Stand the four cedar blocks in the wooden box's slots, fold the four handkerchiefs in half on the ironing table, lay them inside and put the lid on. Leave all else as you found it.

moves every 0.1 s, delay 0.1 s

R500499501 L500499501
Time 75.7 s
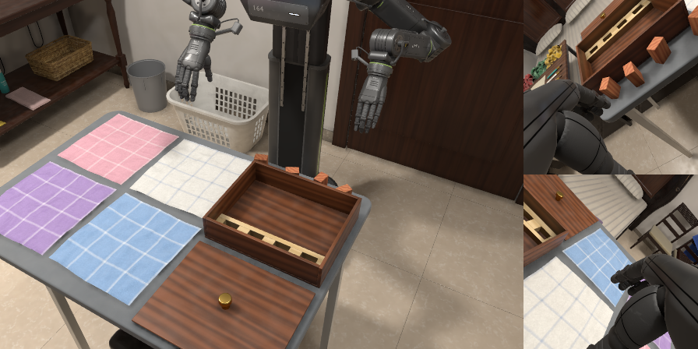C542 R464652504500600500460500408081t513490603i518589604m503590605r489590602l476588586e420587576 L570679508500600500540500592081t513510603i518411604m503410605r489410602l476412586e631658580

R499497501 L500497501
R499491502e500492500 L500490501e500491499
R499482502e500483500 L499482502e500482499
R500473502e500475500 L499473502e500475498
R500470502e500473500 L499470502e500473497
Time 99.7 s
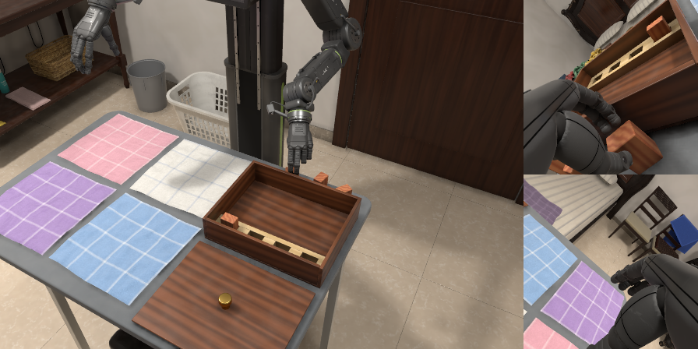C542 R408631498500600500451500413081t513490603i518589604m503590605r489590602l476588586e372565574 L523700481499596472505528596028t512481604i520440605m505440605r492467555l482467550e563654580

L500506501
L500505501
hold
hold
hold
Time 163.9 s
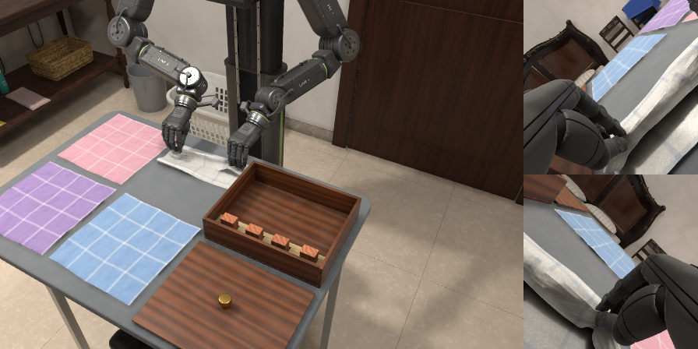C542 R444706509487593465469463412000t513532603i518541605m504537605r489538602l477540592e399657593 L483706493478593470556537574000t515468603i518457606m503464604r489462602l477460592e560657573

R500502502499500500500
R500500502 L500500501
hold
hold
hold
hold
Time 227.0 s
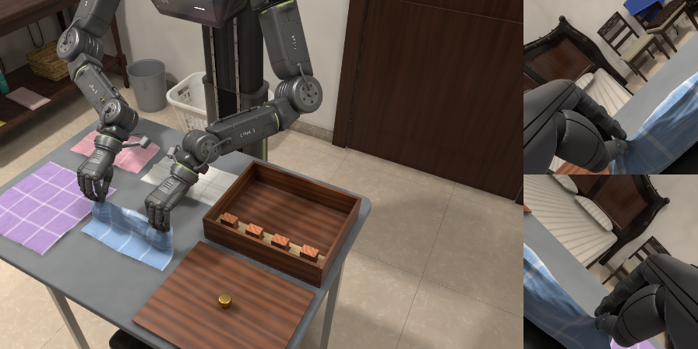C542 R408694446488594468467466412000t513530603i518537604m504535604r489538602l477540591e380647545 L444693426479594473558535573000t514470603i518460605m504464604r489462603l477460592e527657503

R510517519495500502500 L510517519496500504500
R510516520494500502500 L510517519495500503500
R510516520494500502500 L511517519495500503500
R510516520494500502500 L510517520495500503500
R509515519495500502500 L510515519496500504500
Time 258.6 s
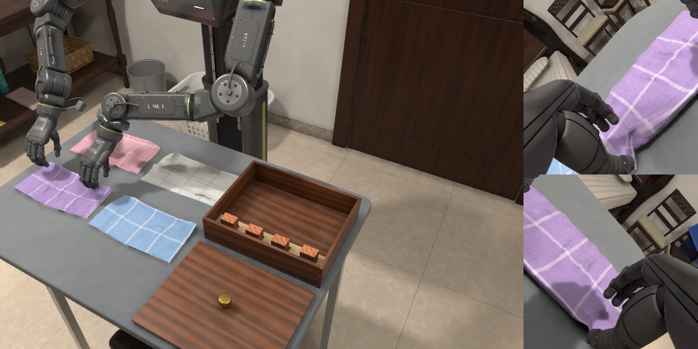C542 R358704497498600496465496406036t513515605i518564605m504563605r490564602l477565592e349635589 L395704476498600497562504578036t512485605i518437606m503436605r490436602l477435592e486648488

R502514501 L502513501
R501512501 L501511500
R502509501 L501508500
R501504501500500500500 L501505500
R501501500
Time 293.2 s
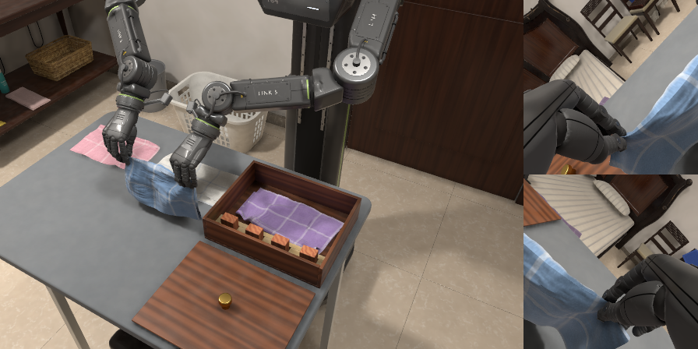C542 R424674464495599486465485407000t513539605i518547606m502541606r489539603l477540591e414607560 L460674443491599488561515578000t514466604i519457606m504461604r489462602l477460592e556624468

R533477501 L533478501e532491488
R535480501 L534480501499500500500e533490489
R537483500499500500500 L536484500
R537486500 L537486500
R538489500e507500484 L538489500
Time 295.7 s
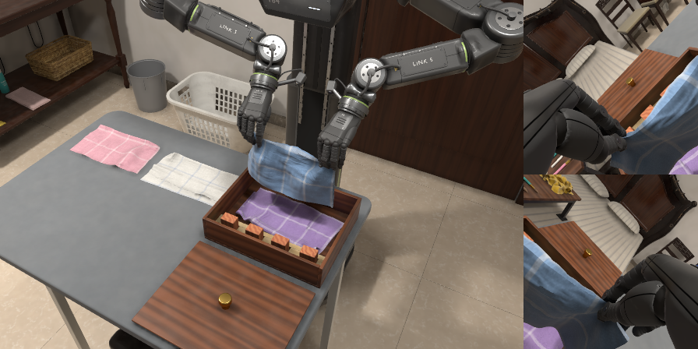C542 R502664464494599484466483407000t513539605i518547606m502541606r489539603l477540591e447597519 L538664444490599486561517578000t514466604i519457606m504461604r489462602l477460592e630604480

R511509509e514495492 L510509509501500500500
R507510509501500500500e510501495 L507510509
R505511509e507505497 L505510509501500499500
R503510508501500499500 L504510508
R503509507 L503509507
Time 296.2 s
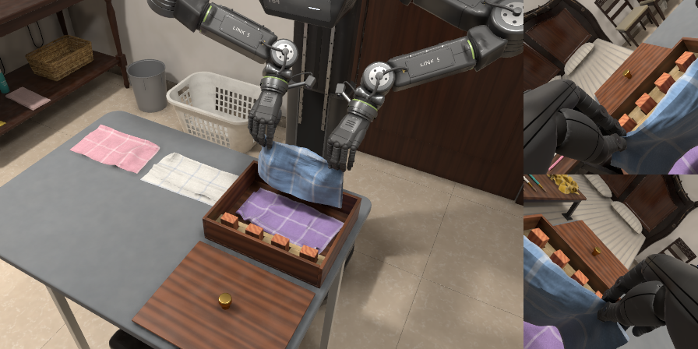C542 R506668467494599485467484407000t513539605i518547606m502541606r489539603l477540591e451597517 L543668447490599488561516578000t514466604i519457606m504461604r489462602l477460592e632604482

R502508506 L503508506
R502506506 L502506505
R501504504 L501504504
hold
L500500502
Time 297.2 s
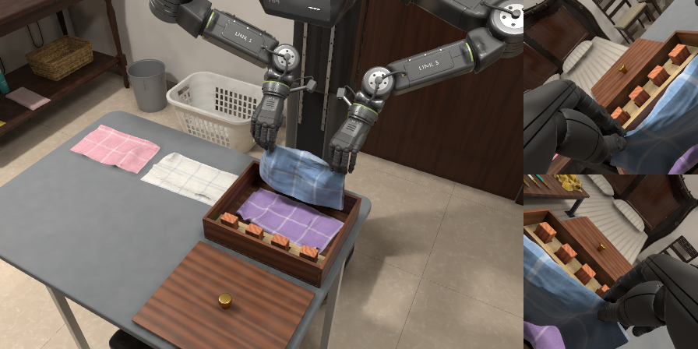C542 R507672469495599485467484407000t513539605i518547606m502541606r489539603l477540591e451600517 L544671449491599488561515578000t514466604i519457606m504461604r489462602l477460592e632605483

R497499502
hold
hold
hold
R501501503 L500502503
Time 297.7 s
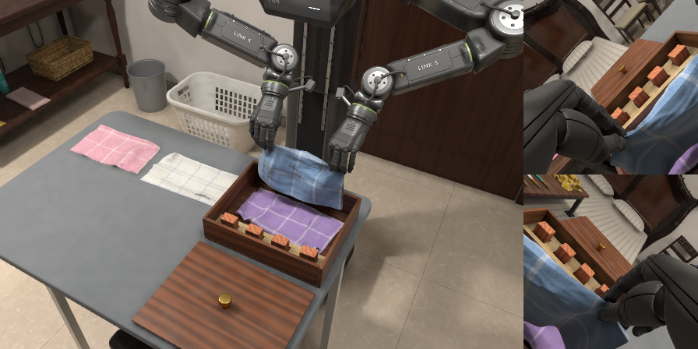C542 R507672469495599485467484407000t513539605i518547606m502541606r489539603l477540591e451599517 L543671449491599488561515578000t514466604i519457606m504461604r489462602l477460592e632605482

R502504504501500500500 L501504504
R503507506 L502507506501500500500
R504509508501501500500 L503509508
R505512510 L504512510
R505514510501501500500e507508498 L504514511
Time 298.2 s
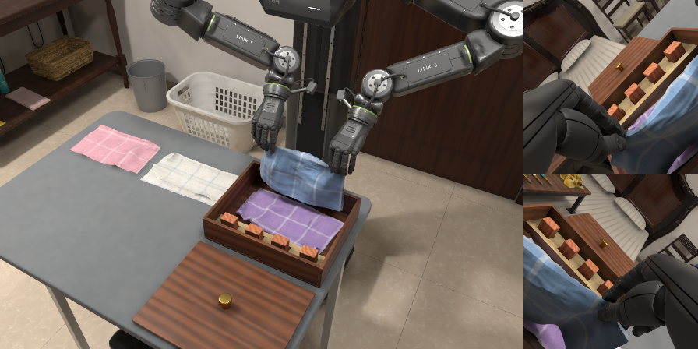C542 R508675471495599487466486407000t513539605i518547606m502541606r489539603l477540591e452602517 L545675451491599489561514578000t514466604i519457606m504461604r489462602l477460592e632606483

R503516506501500500500e507507498 L502516507501500499500
R499518501502500500500e505507499 L499518501
R496518494502500499500e502509501 L496518494502500498500
R492517490503500499500e501507501 L493517489502500498500
R490516487503500499500 L491516486502500498500
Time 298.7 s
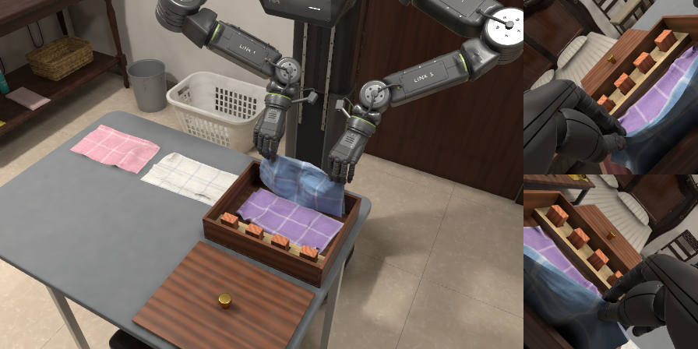C542 R508683471495599490466489407000t513539605i518547606m502541606r489539603l477540591e454606517 L544683450493599491561512578000t514465604i519456606m504461604r489462602l477460592e629610482

R490515486503500499500 L491515486502500498500
R491515485502500498500 L491514485502500498500t504466478
R491514485502500498500 L490514485502500498500
R490514484502500499500 L490514484503500498500
R490514484503500499500e500517505 L490514484503500498500
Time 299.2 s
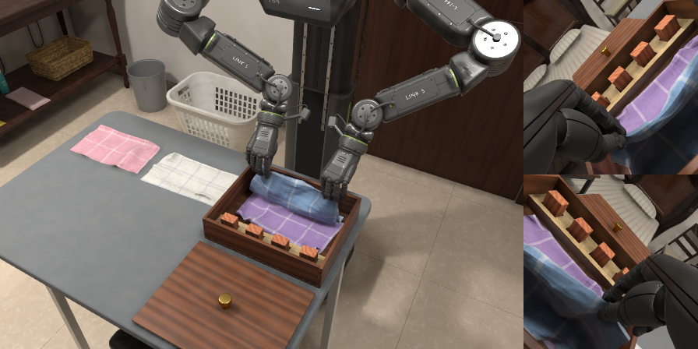C542 R504690463497600494465494406000t513539605i518547606m502541606r489539603l477540591e454609518 L540690443496600495562506579000t514464604i519456606m504462604r489462602l477460592e623615477

R490514485503500499500e499522508 L490514485502500498500
R490515485503500499500e500523508 L490514485502500498500
R489515486503500499500e504518505 L490514485502500498500
R490515485503500498500e506512502 L491515485503500498500
R490514485503500498500 L491515485502500497500
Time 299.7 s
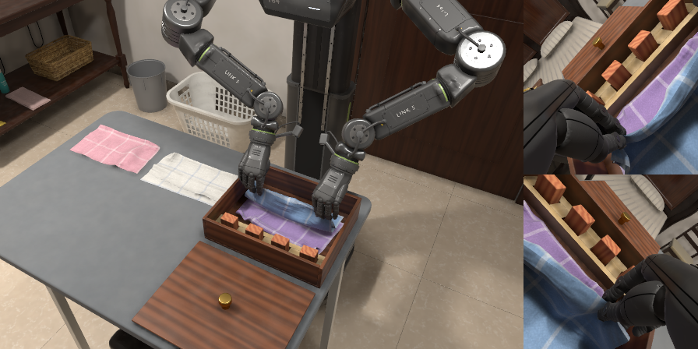C542 R499697456499600500465500406000t513540605i518547606m502541606r489539603l477540591e455617520 L536697436499600500562501579000t514464604i519456606m504462604r489462602l477460592e615619473

R491514485503500499500 L491514485502500497500
R492513487502500499500e510511501 L492512486502499498500e479504490
R492511488502500499500i497476488e509515503 L492511488503499498500
R493509491502500499500e508515504 L493509490502500498500
R494507492502500499500e509513503 L494507492502500498500
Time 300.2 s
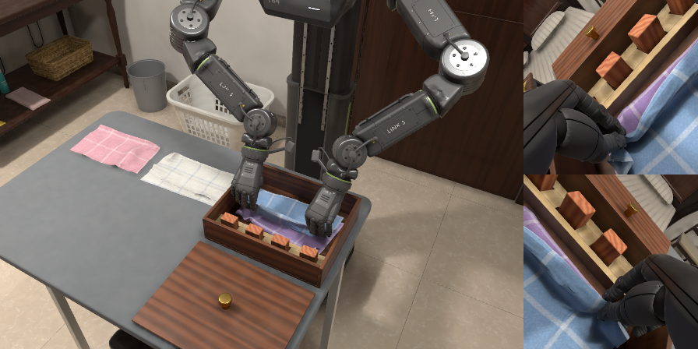C542 R496703450501600505465505406000t513540604i519547606m502541607r489539603l477540591e459623521 L532704429503600504561495579000t515464604i519456606m504462604r489462602l477460592e606620470

R496506494502500499500e509510502 L496505494
R497505496e507508502 L497503496501500499500
Re504505501 L498502498
hold
hold
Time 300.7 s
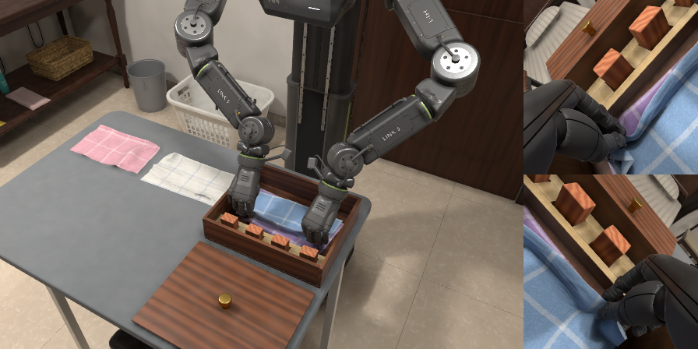C542 R495706447502600507465507406000t513540604i519547606m502541607r489539603l477540591e461626522 L531706427504600506561493579000t515464604i519455606m504462604r489462602l477460592e603621469

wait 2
R499498501499500500500t505536477i497477488 L500498502499500501500t503467480
R499498501498500501500t503525486i497483492m502493495r500504500l499504501e500505503 L500497502498500501500t502476487i497517492m500502498r500496500l499496500
R499497502496499501500t500503497i499497497m501505498r500511500l500508501e497507505 L501496502497500502500t499496497i498502498m500491501r499489500l498490500
R500497502495500502500t499486500i499506499m501511500r500514500l499517501 L501496502496500503500t498511501i499490500m500484502r500487501l499483501
R500496502495500502500t498482500i496507499m500511498r500509500l500512500 L500496502495500503500t498514502i499491499m500484502r500492500l500487500
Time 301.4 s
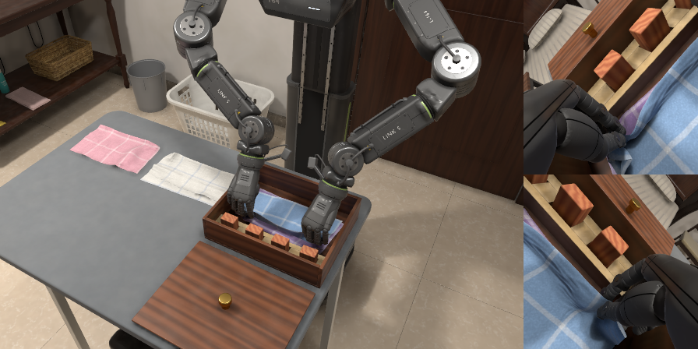C542 R494705447501600504466504406000t514540604i521548606m503544606r489545602l477546592e460627523 L531705427502600503561496579000t515462603i518452607m504460603r489455602l476454592e605621469

R499495500495500502500t499481500i497507499m500510499r500507500l501506499 L499496501495500503500t497516502i499492499m500486502r501493500l502495499
R498495499495500502500t499492500i498503500m500505499l501503499 L498495499496500503500t499507500i500497499m500495500l501498499
R497495498494500502500t500499500m500501500 L498495498496500504500t500501500m500499500
R497495497494500502500t500502501i500499501 L497495497496500504500i500501500m500502500
R497495497495500502500 L497495496495500504500
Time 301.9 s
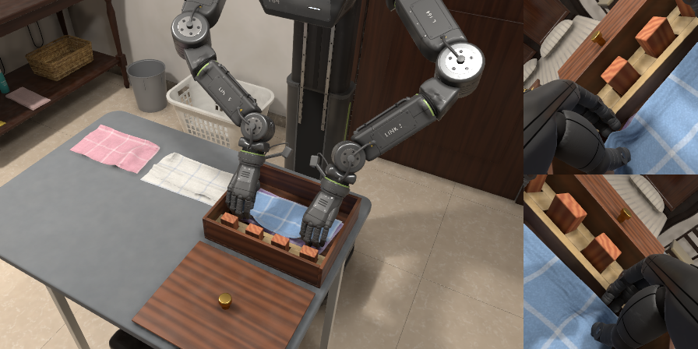C542 R494703446498600496466495406019t512523604i517555605m503555605r489555602l477557592e459627524 L530703426497600497561505579020t513477604i518445605m504444605r490446603l477444592e607623471

R497495497495500502500 L497495496495500503500
R496494496495500501500 L498494496495500503500
R496492496495500501500 L497492496496500503500
R496489496496500501500 L497489496497500502500
R497486497 L497486496
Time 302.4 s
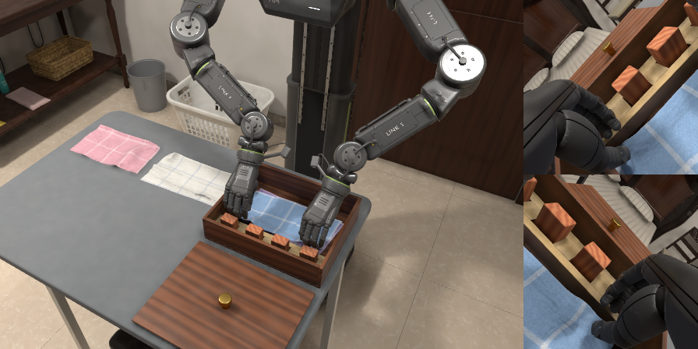C542 R492701444495599488466487407018t513524605i517554606m503554605r489555602l477557592e458627524 L529701423492599490561513578018t513476605i517446605m504446605r490446603l477443592e608624472

R498483497 L497482497
R498479499 L498479499
R499476500 L499476501
R499476501 L500477502
R500479502 L499479501
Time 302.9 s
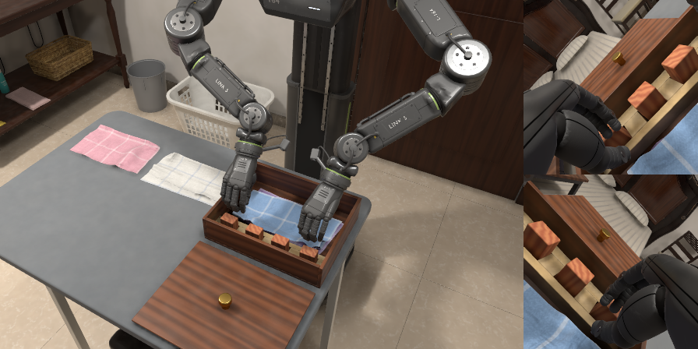C542 R491691442495599487466486407018t513524605i517554606m503554605r489555602l477557592e454623523 L528691422492599489561514578018t513476605i517446605m504446605r490446603l477443592e610619471

R500486501 L500486501
hold
hold
hold
R495499507t500498500i500502500m500502501r500502500l500502500 L495499506t500502500i500498500m500497500r500497500l500497500
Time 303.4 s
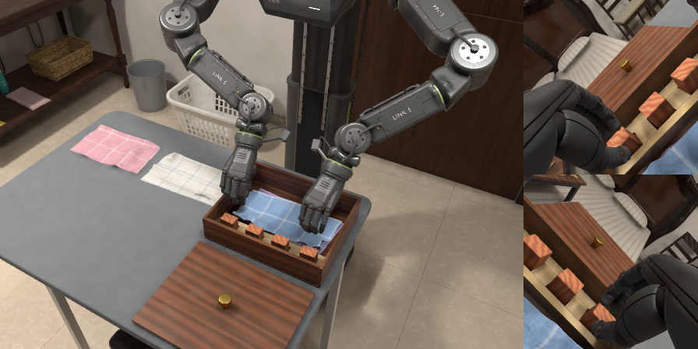C542 R491688442495599487466486407018t513524605i517554606m503554605r489555602l477557592e453621523 L528688422492599489561514578018t513476605i517445605m504446605r490446603l477443592e611617471

R490498513t500493500i500507500m500507501r500507500l500507500 L490498512t500507500i500493500m500493500r500492500l500493500
R483497520501500500500e478495510 L482497520
R477496526m500505500e472494514 L477496526501501499500e489505496
R471496532502500499500e466493520 L471495532e484506495
R467496538e462493526 L467495537502501499500e480508495
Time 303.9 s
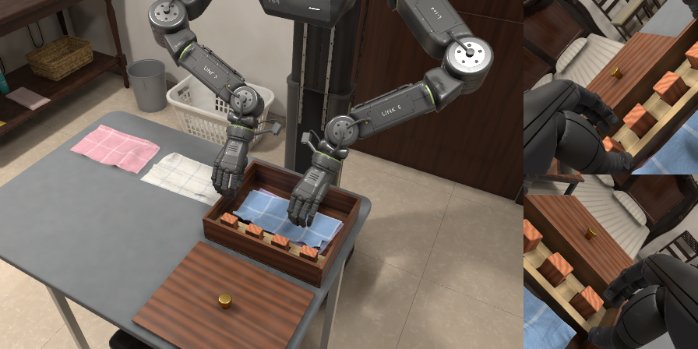C542 R484687451495599488466487407031t512518605i517561606m503561606r489562603l477564592e443620528 L521687430492599490562513578031t513483605i518439605m504439605r490438603l477437592e607620470

R465497541502500499500e461492530 L465496541e477512496
R465497543502501499500e462491533 L465497543502500499500
R465499544502501499500 L466499544
R466500545503500499500 L467501544502500499500
R467502545 L468502545
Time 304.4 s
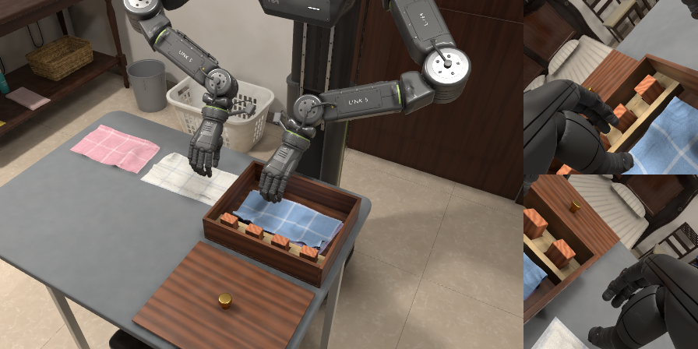C542 R468686470497599490465490407032t512518605i517561606m503562605r489562603l477564592e426617544 L505686449494600492562510578032t513483605i518439605m504439605r490438603l477437592e596626469

R468503545e473492540 L468502545501500499500
R469503546502500500500 L468502545501500499500
R469503545502500499500 L469502545502500499500e462516505
R469503545503500499500 L469503545502500499500e461515506
R469504544 L470503544501500499500e460514509
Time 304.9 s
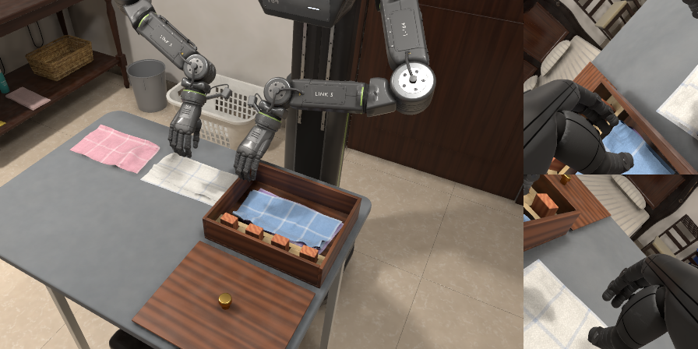C542 R454687490498600493466493406032t512518605i517561606m503562605r489562603l477564592e415613564 L491687469495600495562507578032t513483605i518439605m504439605r490438603l477437592e581634471

R472509541502500500500 L473509541501501498500
R476515537502500499500 L477514537502501498500
R482520531503500499500 L482519530
R487521524 L487521524502500499500
R492518517502501500500 L492518517
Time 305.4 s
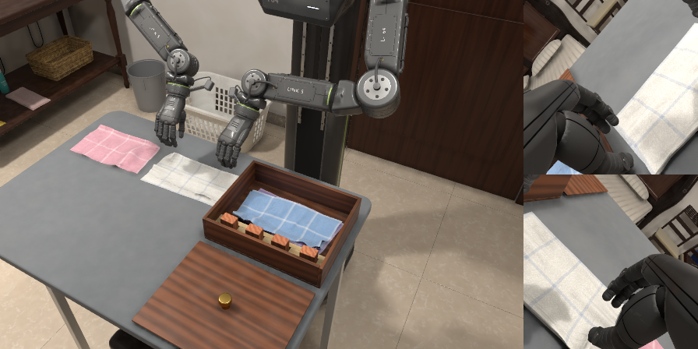C542 R443695507499600497466497406032t512518605i517561606m503562605r489562603l477564592e411612580 L480695486498600497562503578032t513483605i518439605m504439605r490438603l477437592e567642478

R495514512 L495514512
R497508508501500500500 L498508507501500500500
hold
hold
hold
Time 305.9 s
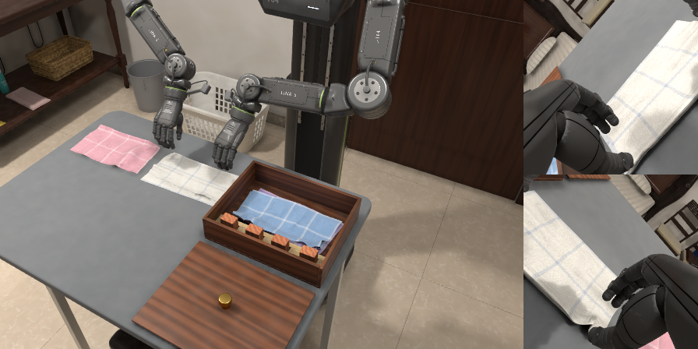C542 R442698509499600498465498406032t512518605i517561606m503562605r489562603l477564592e411613582 L479698488499600498562502578032t513483605i518439605m504439605r490438603l477437592e565644480

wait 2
R502499500
R503499499 L503499499
hold
R503499499
hold
L501500500
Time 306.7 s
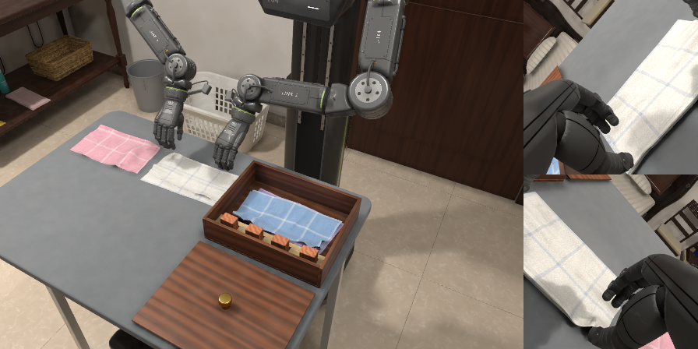C542 R442698509499600498465498406032t512518605i517561606m503562605r489562603l477564592e412613581 L479698488499600498562502578032t513483605i518439605m504439605r490438603l477437592e565644480

hold
R501500500
R501504500 L502503502
R502508501 L502508503500499500500
R503514501500499500500e502506493 L502514504500498500500e497504504
R503518501 L502518504
R503519500 L503520503
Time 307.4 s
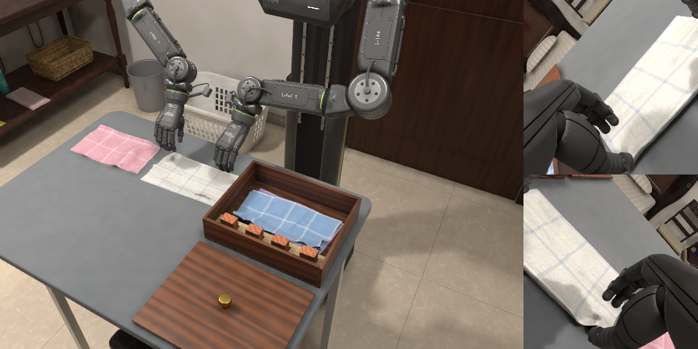C542 R442702509499600498466498406032t512518605i517561606m503562605r489562603l477564592e412615580 L479702489499600498561502579032t513483605i518439605m504439605r490438603l477437592e565645481

R502519500500499500500 L502519502500499500500
R502516501 L502516501
R502512501 L501512501
R501507501 L501507501
hold
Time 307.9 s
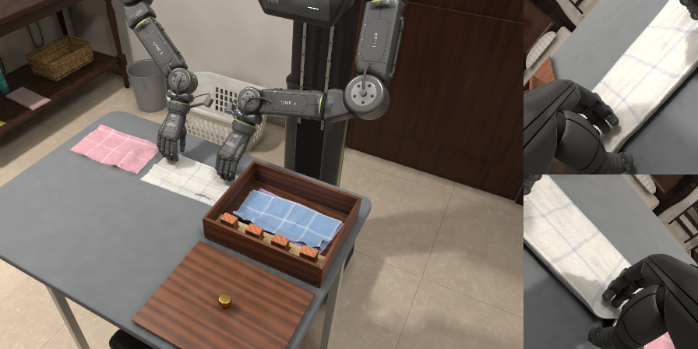C542 R443709509500600498467498406032t512518605i517561606m503562605r489562603l477564592e414619578 L480709489499600498560502580032t513483605i518439605m504439605r490438603l477437592e564648484

hold
hold
L502500500
R501500500 L502501500
R501501500 L501502500
L501503500
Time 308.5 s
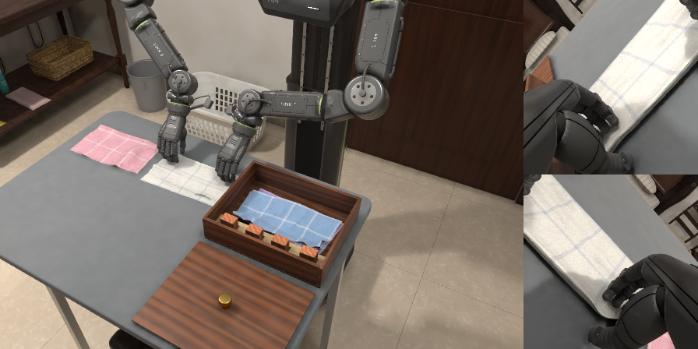C542 R443710509500600498467498406032t512518605i517561606m503562605r489562603l477564592e414619578 L480710489499600498560502580032t513483605i518439605m504439605r490438603l477437592e565648484

L501503500
R502501501 L502504500
hold
R501502500 L501503500m500499500
hold
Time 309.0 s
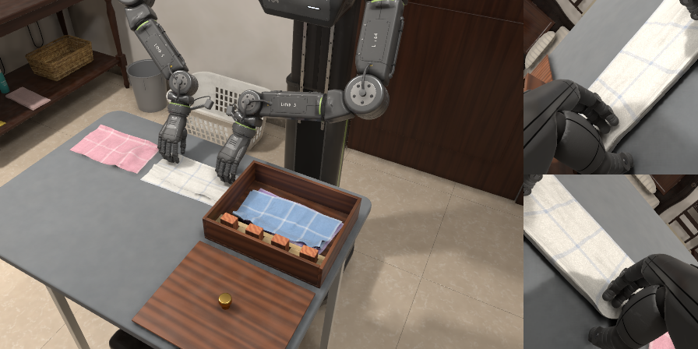C542 R443710509500600498467498406032t512517605i517561606m503562605r489562603l477564592e414620578 L480710489499600499560502580032t513483604i518438605m504439605r490438603l477437592e564648484

hold
R501502500
hold
Ri501501500
Ri501501500
R500502500t501506500i500494500m500495500r500495500l500495500 Lt500496500i500504500m500504500r500505500l500505500
R499502498r500494500 L500502498t500495500i500505500m500505500r500506500
R499502497i500493500m500495500r500494500l500495500 L499502496m500505500r500506500l500505500
R498502495500500501500t500507500i500493500m500495500r500494500l500495500 L499503495t500494500i500505500m500505500r500506500l500505500
R497502495i500493500m500495500r500494500l500495500 L498503494i500505500m500505500r500506500l500505500
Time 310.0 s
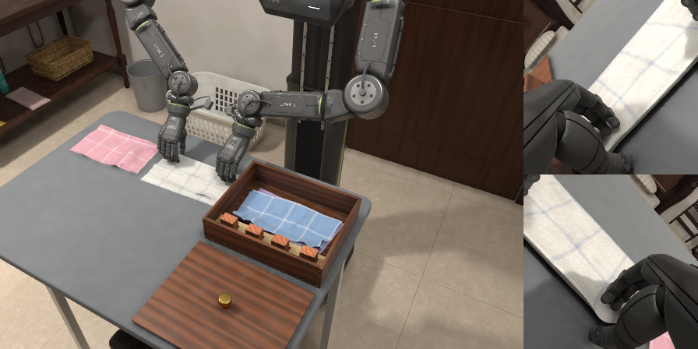C542 R443710508500600498467498406024t512519605i518556606m503556605r489555603l477558592e414620577 L479710489499600499560502580027t512482605i517443605m504444605r490444603l477442592e564648484

R497502495t500507499i500492499m500495499r500494500l500495500 L498503494t500493500i500505500m500505500r500506500l500505500
R497503495t500508499i500492499m500494500r500494499l500495500 L498503494t500492499i500505500m500505500r500506499l500505500
R497502495t500508499i500493499m500495500r500494499l500495500 L498503494t500491499i500505500m500505500r500506499l500505500
R497502495i500494499m500495500r500494500l500495500 L498503494t500490499i500505500m500505500r500506500l500506500
R497502495t500507500i500495500m500495500r500495500l500495500 L498502494i500505500m500505500l501506500
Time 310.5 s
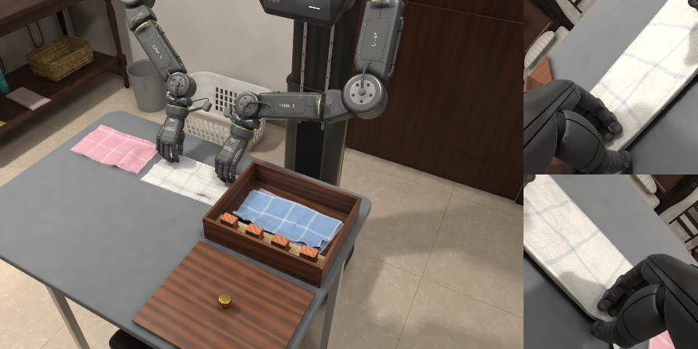C542 R441710506499600498467498406007t513526605i518544605m503547605r489545602l477549592e414620576 L478710486499600499561501580014t512479605i517452605m504452605r490454602l476451592e563647484

R497502495t500507500i500496500m500495500r500495500l500495500 L498502494t500491499i500505500m500505500r500505500l501506500
R497502495t500508499i500496499m500495500r500495500l500495500 L498503494t500492499i500505500m500505500r500506500l500506500
R497502495t500510499i500496499m500495500l500495500 L498503495t500492499i500505499m500505500l500505500
Rt500511499m500495500l501495500 L499502496t500493500i500505499m500505500
Rt501518494i499493497m500496498 L500503497t500492500
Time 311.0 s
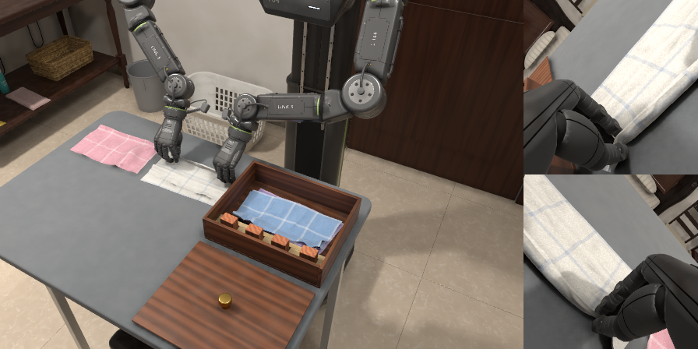C542 R440710504499600498467498406001t513527607i518540605m503541606r489539602l476542592e415619575 L477710484499600499561502580002t512474606i518459605m504460606r490461603l477459592e562647484

Rt503533485i497485492m501492495 Lt501484495i499506498m500503498
Rt505544474i496479488m502489493 Lt503469486i498515493m501507496
Lt506458476i497521488m501511494
L501503499
R500502500
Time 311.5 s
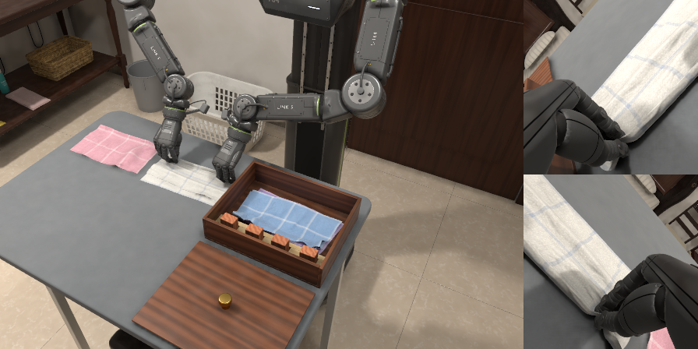C542 R440710503499600498467498406000t512532605i518540605m502539605r489538602l477540592e415620574 L477710484499600499561502580000t513471605i518461605m505462605r490462602l477460592e562647484

hold
Lm501510494
hold
R499499499 L501500498
R499496498 L500497497499500501500
R498491497499500500500 L499492496498500501500
R498487497498500501500 L499488495498500501500i496521488
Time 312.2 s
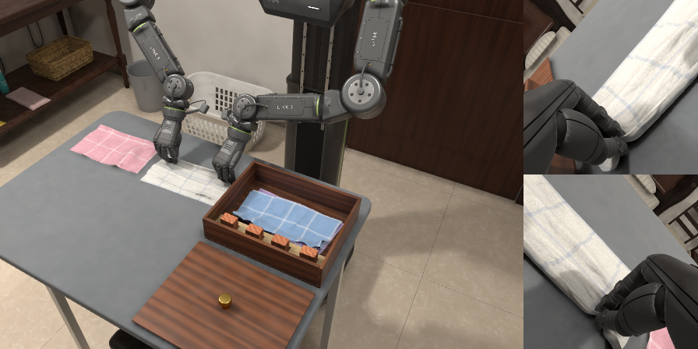C542 R440710503499600498467498406000t512533605i518541605m502539605r489538602l477540592e414619575 L476710483498600498560503580000t513469605i518460605m503462605r490462602l477460592e563647483

R498483496497501501500 L499483495498500502500
R498480495497501501500 L498480494498500502500i496521488
R497477493497501501500 L497477492497501502500
R496475491497500501500 L496475490497501502500
R495471488496500501500 L495472488497501502500e498488489
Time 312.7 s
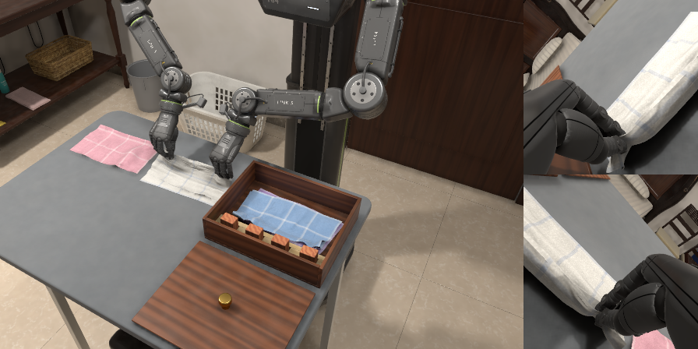C542 R438701500498600494466494406000t513534605i518541605m502539605r489538602l477540592e413615577 L475702480496600494561507579000t513468605i518461605m503462605r490462602l477460592e563644481

R494469487496500501500 L494470487497500502500e497486488
R494467486496501502500 L493468485497500503500
R494466485496501502500e496484497 L493466484497501503500
R496465484496501502500e496483496 L495465483496501503500
R498465484 L498466484
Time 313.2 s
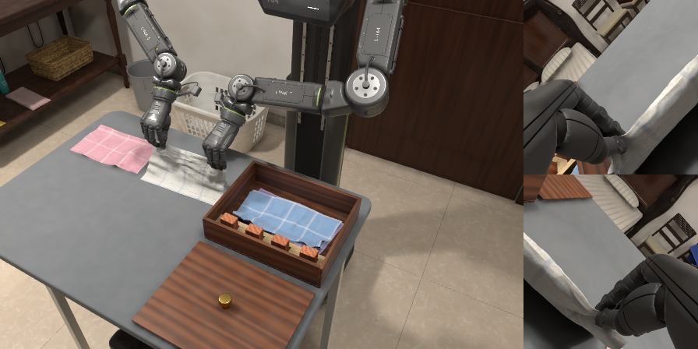C542 R435687494496599488466487407000t513534605i518541605m502539605r489538602l477540592e411608577 L471687473492599490561513578000t513468605i518461605m503462605r490462602l477460592e562638475

R503467484497500501500 L503467484497500502500
R508468485 L507468484
R514470485498500501500 L513470484498500501500
R519471485 L518471484e518484486
R524474485 L524474484e523483486
